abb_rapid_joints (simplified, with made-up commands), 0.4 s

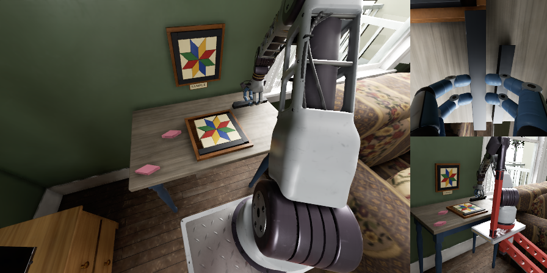R joints 27 45 86 0 48 -26, 871 -288 52, 0 0 -100, 100 -1 0, 21, tips 18 -19 130, 18 18 130, -18 18 130, -18 -19 130. Torso joints 354. Camera 305 167 541, 62 -19 -76, -29 -96 0
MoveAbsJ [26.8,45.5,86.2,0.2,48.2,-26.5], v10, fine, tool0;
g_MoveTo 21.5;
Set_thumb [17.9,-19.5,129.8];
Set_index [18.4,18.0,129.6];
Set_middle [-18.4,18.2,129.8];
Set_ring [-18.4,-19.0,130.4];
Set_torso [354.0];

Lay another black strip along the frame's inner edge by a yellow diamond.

MoveAbsJ [18.8,40.5,94.6,0.2,44.9,-18.5], v300, fine, tool0;
g_MoveTo 6.6;
Set_thumb [18.1,-8.4,123.5];
Set_index [18.4,-0.9,118.6];
Set_middle [-18.4,0.2,119.8];
Set_ring [-18.4,0.9,119.3];
